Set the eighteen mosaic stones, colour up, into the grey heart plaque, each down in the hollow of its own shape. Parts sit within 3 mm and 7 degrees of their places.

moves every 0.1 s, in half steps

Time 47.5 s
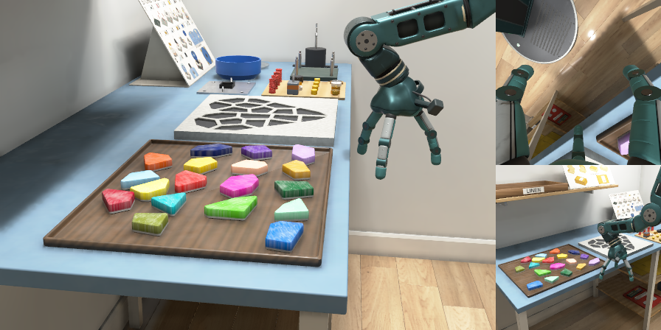C518 R570592536500600500400500497148t500416653i573542653m427542653e613508531

hold
R500496500501500504500t500506500i495497500m505497500
R500492500500500508500t500512500i490494500m510494500
R503476505501494517500i490494500m510494500
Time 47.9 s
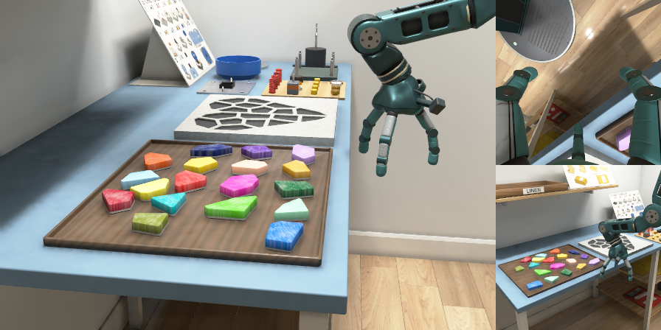C518 R570591536497600500400497497140t500422653i568539653m432539653e615508531

R502456513503486530500t500509500i491495500m509495500
R499438531507470531500t500506500i491495500m509495500
R495424551513452525500t500505500i491495500m509495500
R491418572517438512500t500505500i491495500m509495500
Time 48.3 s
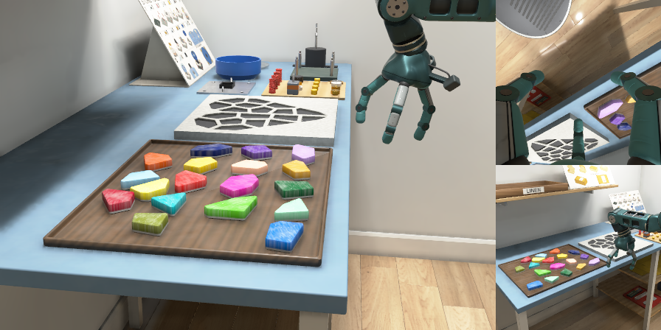C518 R569576544475597502408477469113t500433653i555532653m445532653e631510530

R487420586522430496500t500507500i491495500m509495500
R482422593522432484500t500508500i490495500m510495500
R479426596516440474500t500508500i490494500m510494500
R480440592507452469500t500508500i492495500m508495500
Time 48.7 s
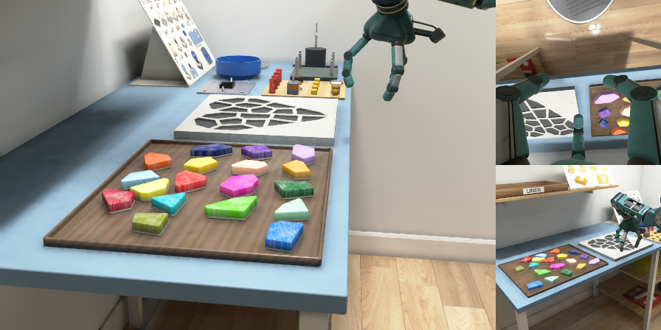C518 R565560564487599503430493428090t500442653i544526653m456525653e626510532

R483460583497464470500t500508500i496498500m504498500
R489478565494474477500t500508500i497498500m503498500
R495490543499480489500t500508500
R498498520503486497500t500500499i495497499m505497499
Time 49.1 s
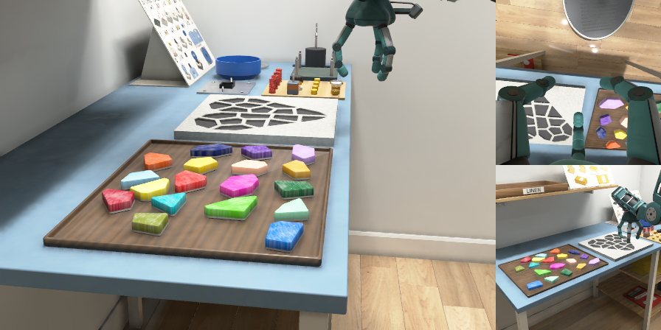C518 R564556576500600499445500417078t500451653i540523653m460523653e615508537

R500500506t500503499i492496498m508496498
Rt500501500i499499500m501499500
R500500500t500503500i503502500m497502500
hold
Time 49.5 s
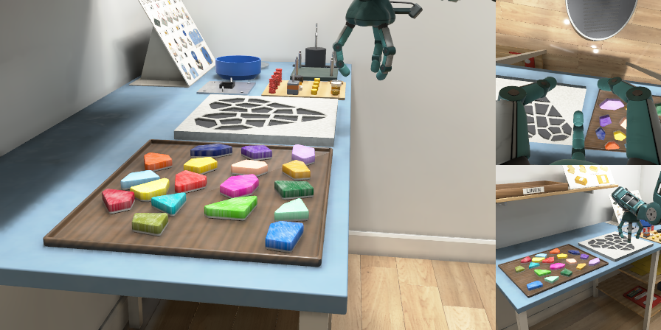C518 R564556576500600500446500416074t500453652i538522652m462522652e615508537

Rt500501500
B500500498
B500500487
B500500470
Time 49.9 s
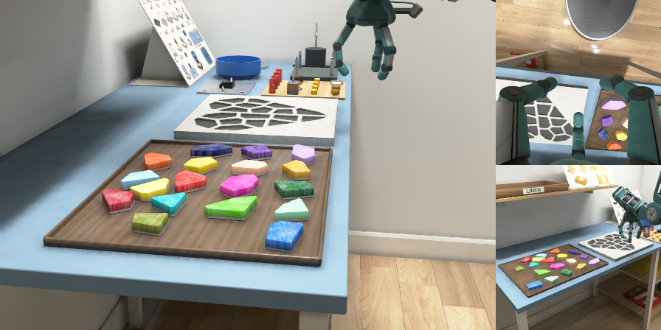C518 R565556579500600501444501417076t500453652i540523652m460523652e615508537

B500500457
R501500502 B500500455
B500500465
B501500483
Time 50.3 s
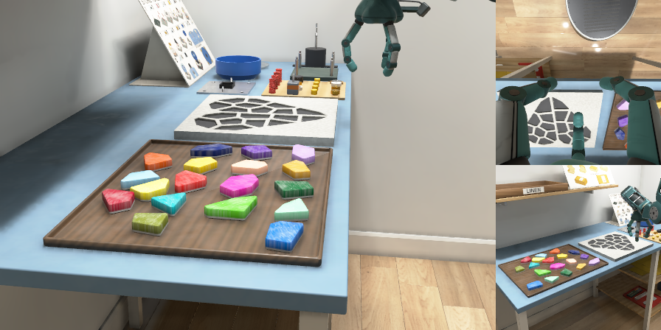C518 R571556589500600500434500425076t500453652i540523652m460523652e616508542

R499500498 B507500497
B518500502
B531500502
B543500501
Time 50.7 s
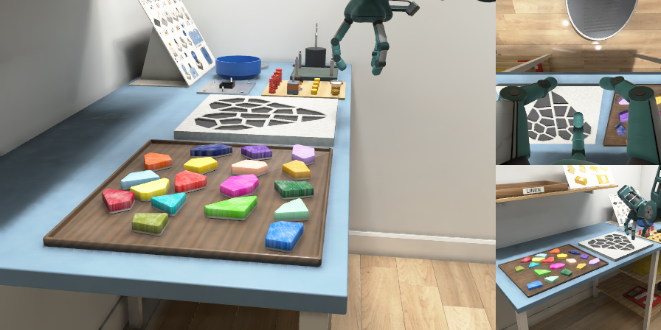C518 R563556589500600501435500424076t500453652i540523652m460523652e609508543

B552500501
B559500500
B563500500
B563500500
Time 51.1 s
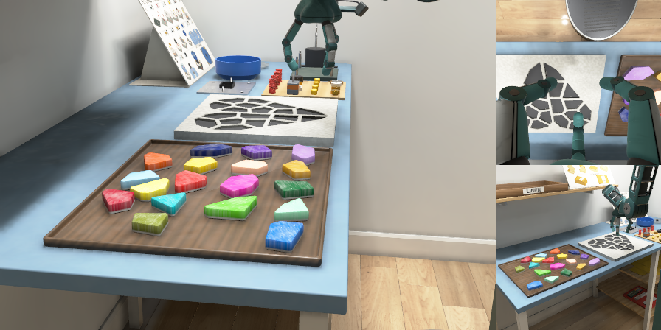C518 R536556592500600500435500424076t500453652i540523652m460523652e585508546

B561500500
B556500500
B548500500
B538500500
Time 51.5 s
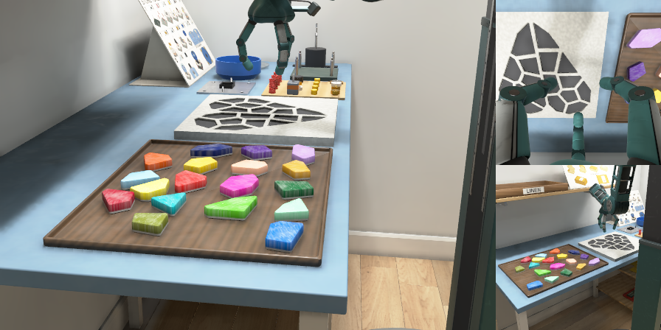C518 R513557595501600500435501424076t500453652i540523652m460523652e560508548

B526500500
B513500500
hold
hold
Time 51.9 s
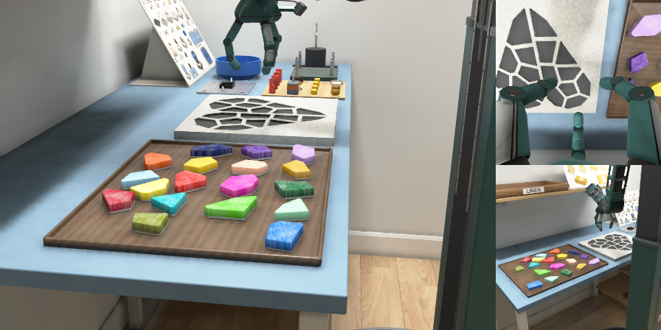C518 R508556595500600500435501424076t500453652i540523652m460523652e553508549

hold
hold
hold
hold
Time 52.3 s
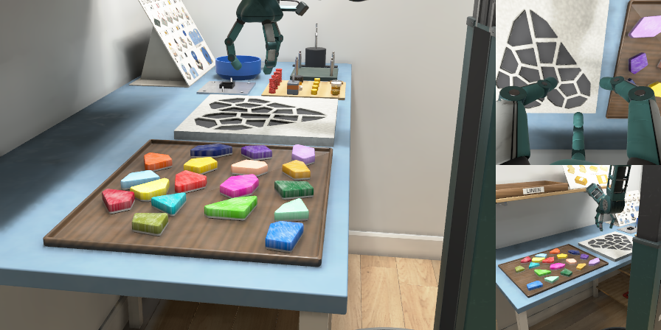C518 R508556595500600500435501424076t500453652i540523652m460523652e554508549

hold
hold
hold
R498502493502502501500t500499500i501501500m499501500
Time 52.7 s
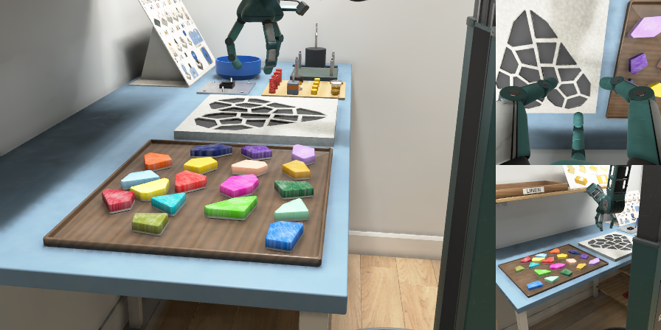C518 R509556595500600501434501424076t500453652i540523652m460523652e553508549

R489502482503506503500t500497500i502501500m498501500
R463504464508508515500
R435504445511510526500t500498500
R418506425508514536500
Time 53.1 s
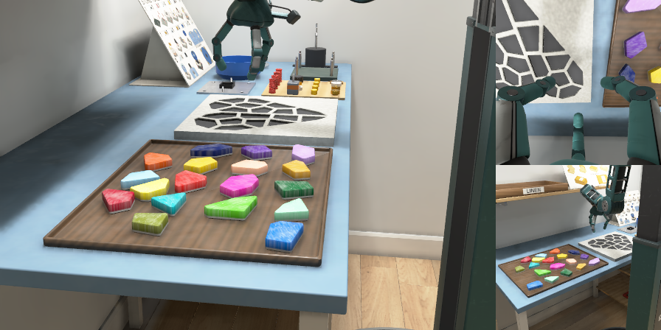C518 R498557586487599507430496429081t500451652i542524652m458524652e554508546

R412506411500518540500
R412508398492522541500
R418510392483526541500
R428512384474532536500
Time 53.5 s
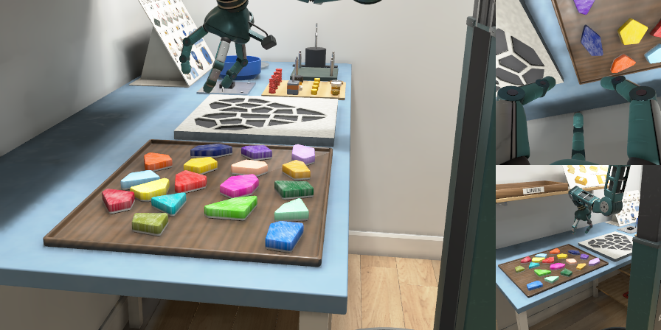C518 R479559564460591506423470444081t500451652i542524652m458524652e554508542

R440512380466536529500
R457516374461544519500
R473520369457550510500
R494526367457552497500
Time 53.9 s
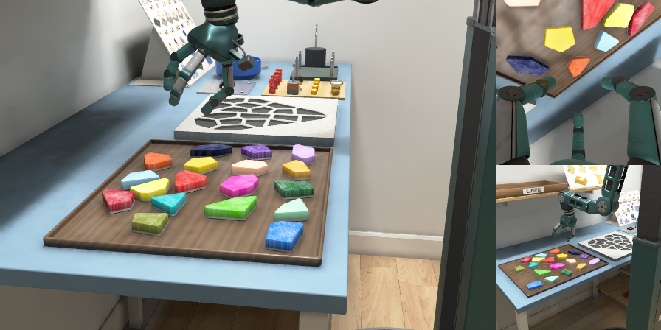C518 R471562536449586498415450484081t500451652i542524652m458524652e551508539

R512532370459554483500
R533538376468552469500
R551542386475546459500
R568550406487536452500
